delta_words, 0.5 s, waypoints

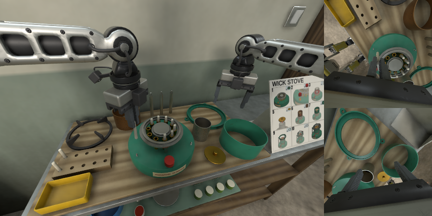R 274 269 427, 0 100 0, 89 0 -45, 90. L -86 246 277, 0 100 0, 46 0 89, 9. Base. Camera 452, 0 58 82, 100 0 0

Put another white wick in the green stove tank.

R right 0 tipaway 0 L right 64 down 5 away 14 tipaway 0 close 2 B500500500
